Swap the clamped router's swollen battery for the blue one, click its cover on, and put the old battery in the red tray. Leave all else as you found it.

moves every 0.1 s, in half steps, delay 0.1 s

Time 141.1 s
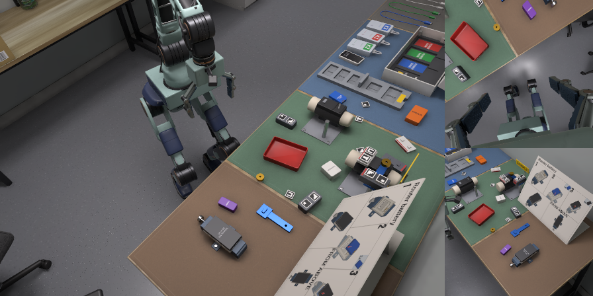C551 R475687446500600501416500446138e439606525

hold
B504499500
B514496500
B528491500
B541487500
B551484500
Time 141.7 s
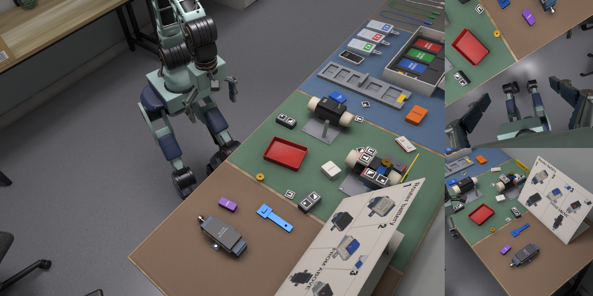C551 R478687435500600500416500446138e442606514

B556483500
B555483500
B552484500
B544486500
B533489500
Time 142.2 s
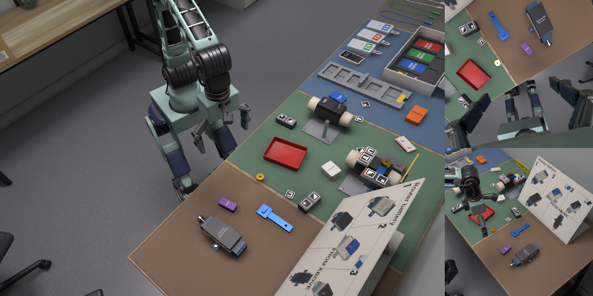C551 R485687408500600501416500446138e449606490

B521493500
hold
hold
hold
hold
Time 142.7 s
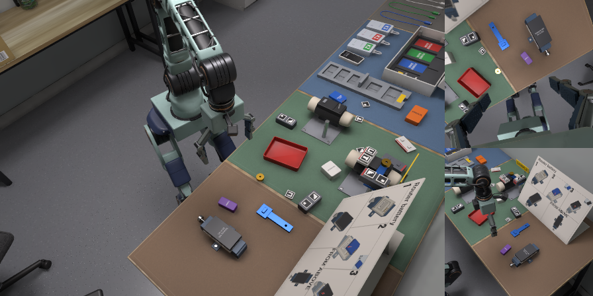C551 R487687401500600501416500446138e452606480

hold
hold
R496502477500496500460
R491504449498492500460
R488508424498488500460
R486510414500486500460
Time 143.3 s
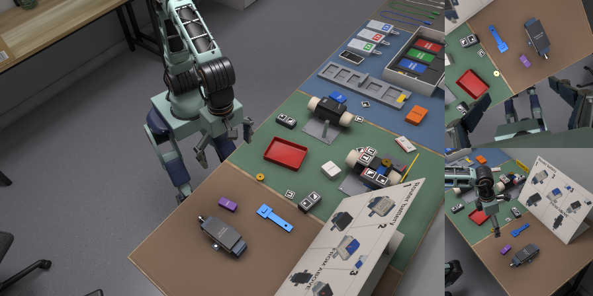C551 R486688393500600500418500442126e454607472

R485512406500486500460
R484514401498484500466
R483520405498484500500
R485530408498486500500
R487546416498486500500
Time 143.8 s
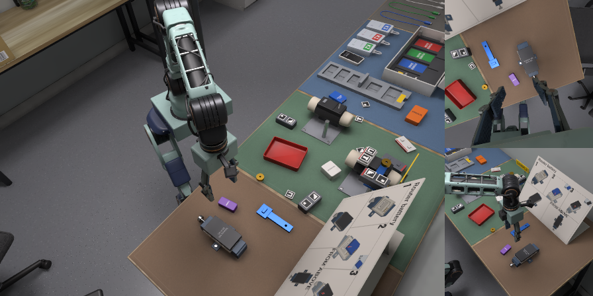C551 R482691370500600501427500432072e459614454

R489560429498486500500
R493570454498488500500
R497574475496492499500
R500562492
R500544498498500500500
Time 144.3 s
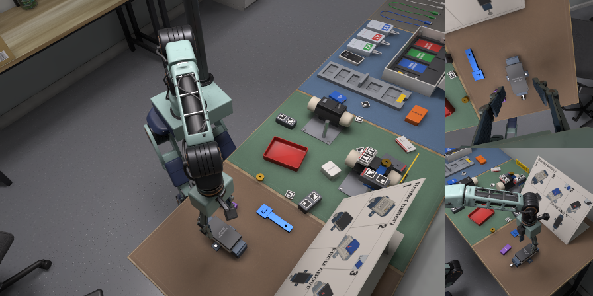C551 R480708354500600501435501424072e461624438

R502522500
R502508500
hold
hold
hold
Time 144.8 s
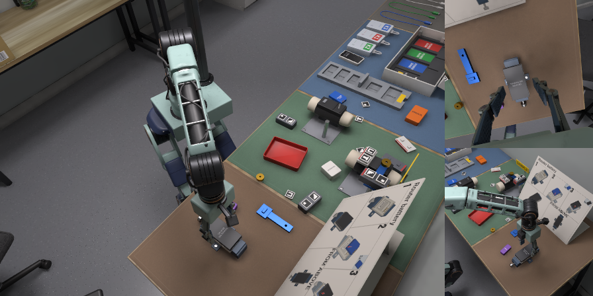C551 R480714354500600500435500424072e461625437

R500520508500502500500
R501542516500506500500
R502546513
R501536504
R502522502
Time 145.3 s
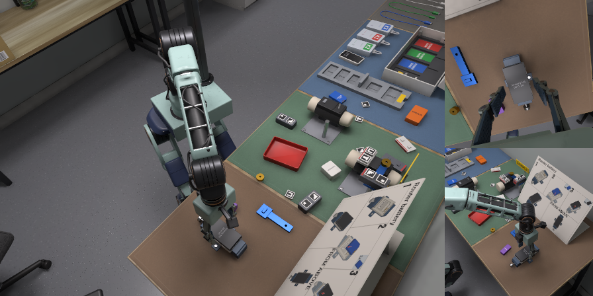C551 R480723356500600500433500426072e461625437

hold
hold
hold
R500500498500500500471
hold
R500500500
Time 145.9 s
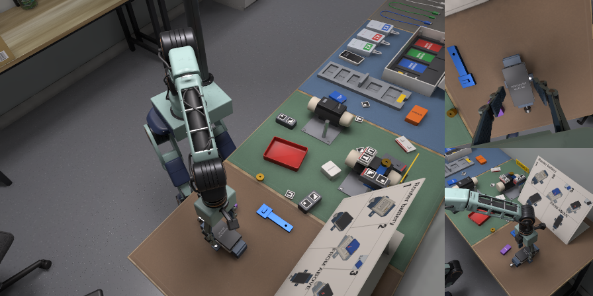C551 R480724356500600500433500426070e462625437

hold
hold
hold
hold
hold
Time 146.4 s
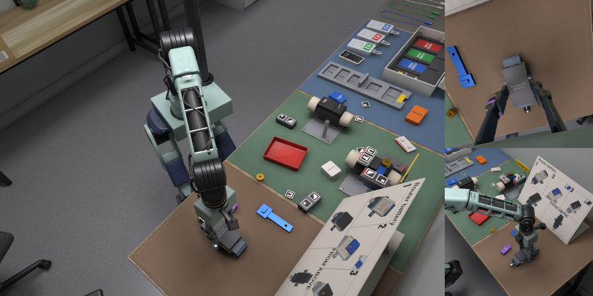C551 R480724356500600500433500425054e462625437

R500494500
R498484500
R496470497
R491460492
R473466470
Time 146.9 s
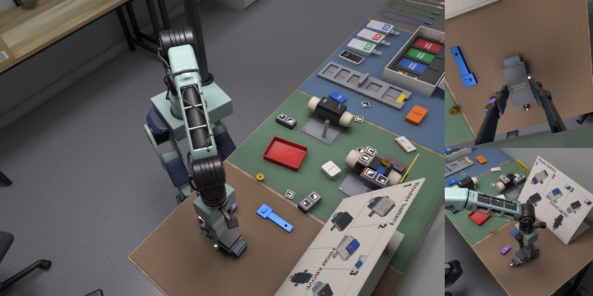C551 R480720356500600500433500426054e461624438

R455478449
R443494436
R441504436
R449530446
R463556458
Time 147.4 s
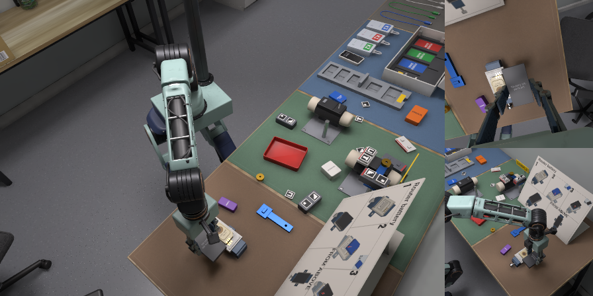C551 R468715343500600501433501426054e457632429

R482568476
R495564493
R500544500
R500528502
R500514502
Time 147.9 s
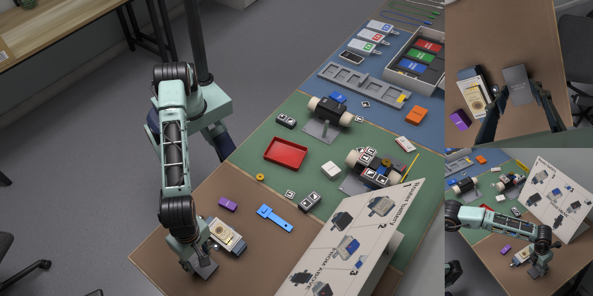C551 R463731337500600500433500426054e456639422

hold
hold
R500502500500500500510
hold
hold
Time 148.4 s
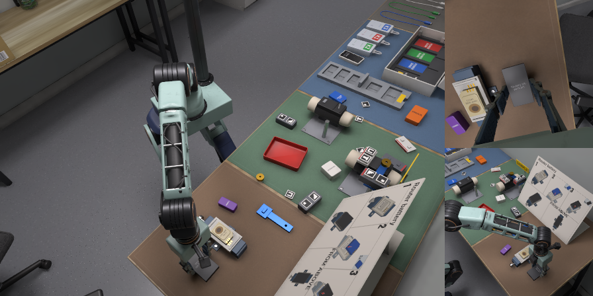C551 R463732337500600500433500425063e456639422

hold
R500486498
R500464498
R503442505
R508428512
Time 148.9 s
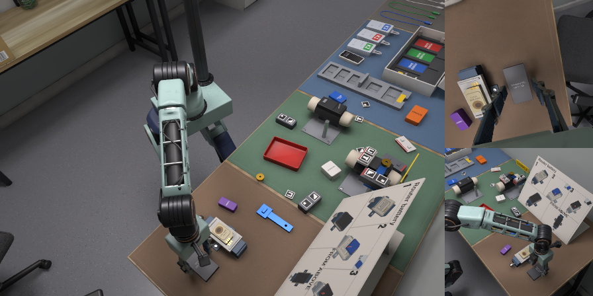C551 R463726337500600500433500426064e456637423

R523438527
R542468547
R558490560
R559498564
R548508556
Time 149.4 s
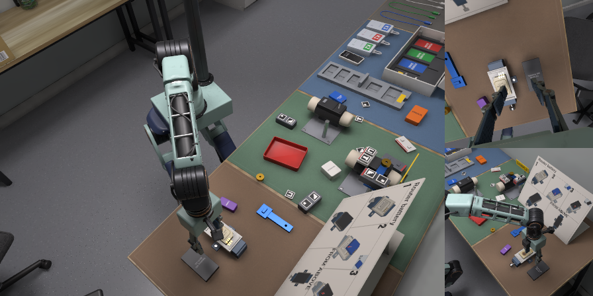C551 R475717350500600499433500426064e459627435

R535526539
R520536522
R509532508
R502520502
R500510500
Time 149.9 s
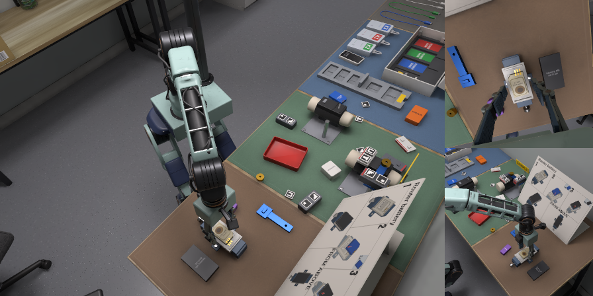C551 R480724356500600500433500426064e461625437

hold
hold
R500500500500500500470
hold
hold
hold
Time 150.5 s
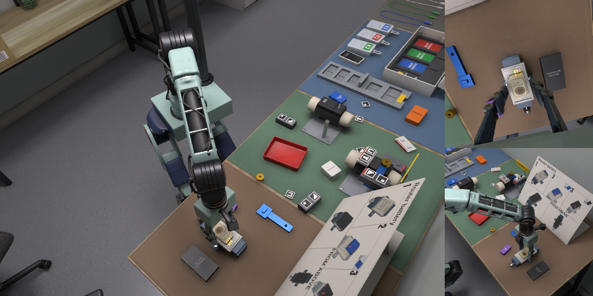C551 R480724356500600500433500426048e461625437

hold
hold
hold
R500500500500500500493
R500500500500500500504
hold
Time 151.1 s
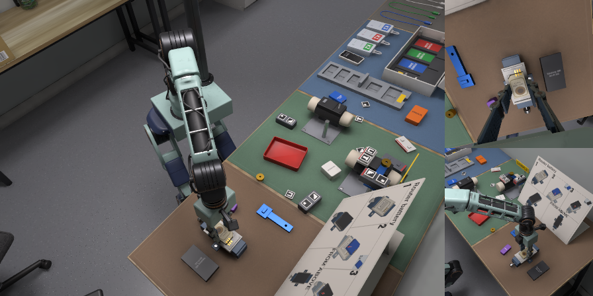C551 R480724356500600500433500426039e461625437

hold
hold
hold
R500486500
R503474505
R518464524
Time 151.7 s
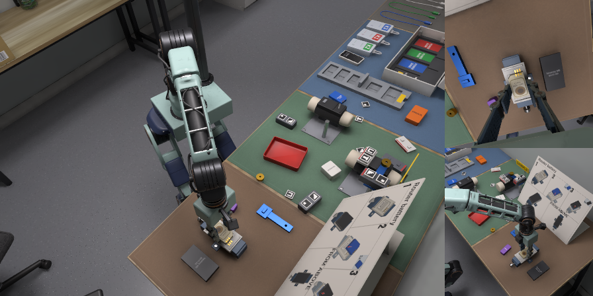C551 R480722356500600500433500426039e461624438

R536464548
R552470569
R558484580
R561494585
R563498585
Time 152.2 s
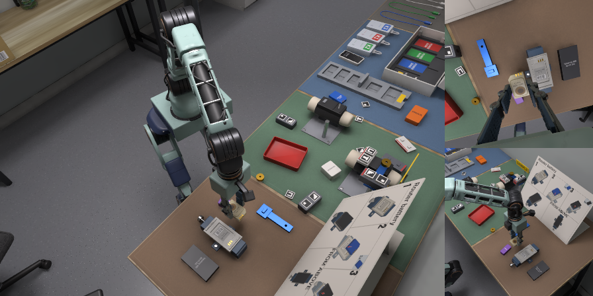C551 R494716375500600499433500426039e463616452

R561498585
R563500587
R563500587
R563500585
R563500585
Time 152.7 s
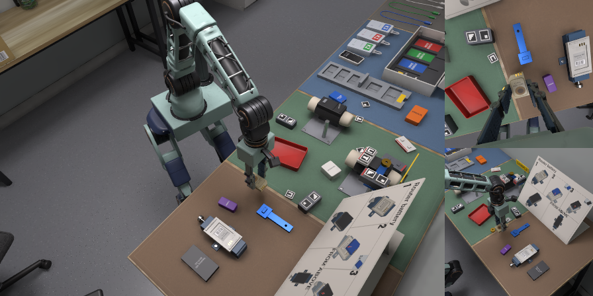C551 R511715398500600499433499426039e464611465

R563498585
R563500585
R562500583
R560500581
R553500575
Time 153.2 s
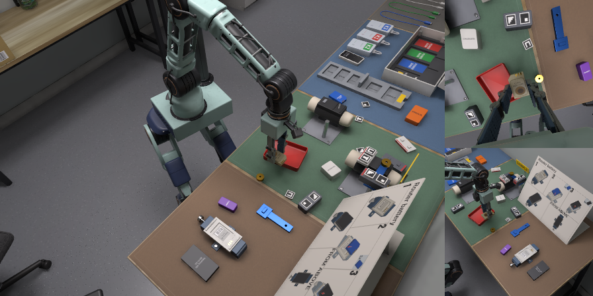C551 R528715421500600499433499426039e466609473

R544498559
R531498541
R516500521
hold
hold
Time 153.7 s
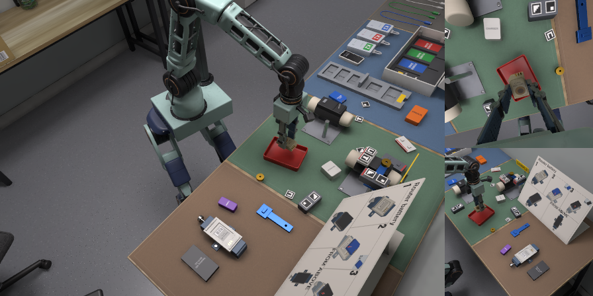C551 R535715431500600499433499426039e468609475

hold
hold
R500512500500490500500
R498526500500480500500
R498532500500474500500
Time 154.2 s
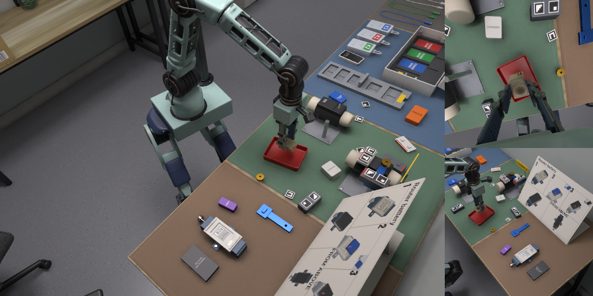C551 R535718431500600500439500421039e468610474

R498530500500474500500
R498530500500482500500
R500530498500492500500
R498530500
R498530500
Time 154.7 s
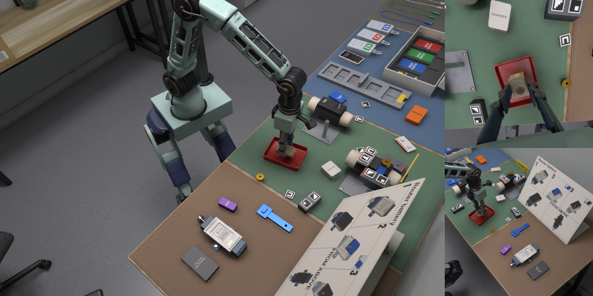C551 R535727431500600500450500413039e471611471

R500524500
R500518500
R500510502
hold
R500502500
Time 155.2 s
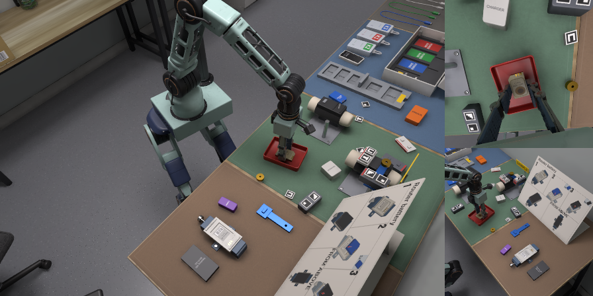C551 R535731431500600500450500413039e472612469

hold
hold
R500502500500500500518
hold
hold
hold
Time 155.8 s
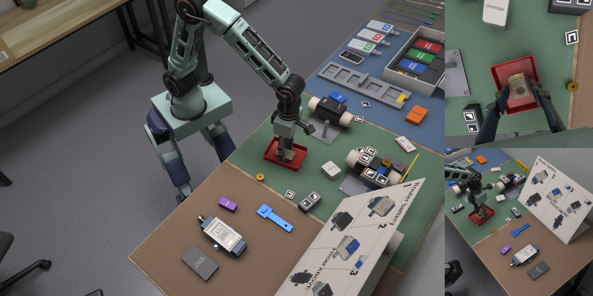C551 R535731431500600500450500413057e473612469

R500486500
R500462500
R500434500
R502414502
R508404510500504500500
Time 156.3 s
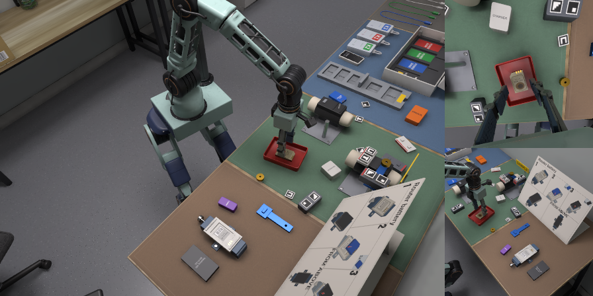C551 R535718431500600500450500413057e468609474

R520406522500508500500
R533420539500508502500
R548440556502508502500
R560460569502510500500
R566482572500510500500
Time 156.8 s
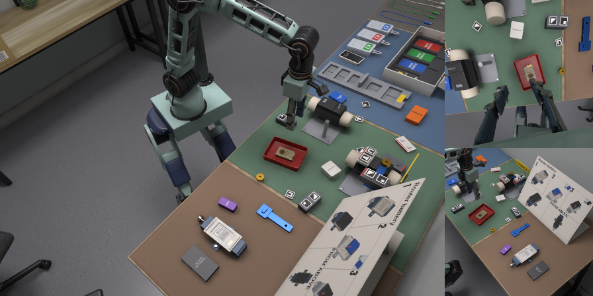C551 R545698443500600500443500418057e467608478

R569492576500510500500
R569498578502510500500
R567500576502510498500
R569502578500510498500
R569502578500508498500
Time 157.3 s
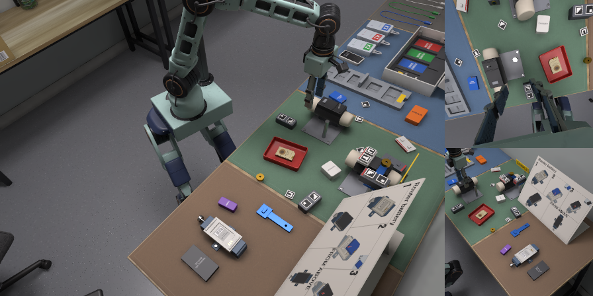C551 R564697464500600500436499424057e479612479

R568500580502508498500
R567500576502510500500
R569500576500510498500
R567508576500510498500
R565518576500510498500
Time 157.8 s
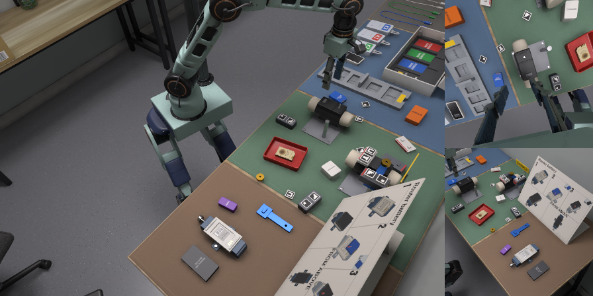C551 R583698485499600500429499430057e496620482

R561538567500508498500
R552560557500508498500
R537576540500508498500
R520584522502508498500
R506576509
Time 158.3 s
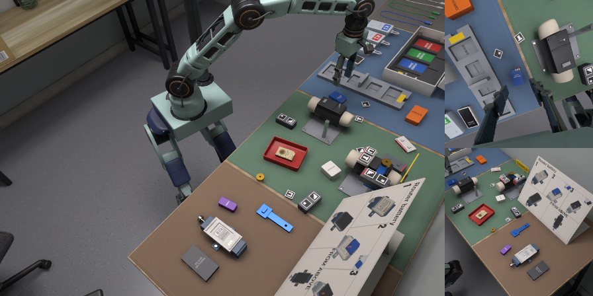C551 R595715499499600500423499436057e509631487

R502558502
R500536500
R498516498
hold
hold
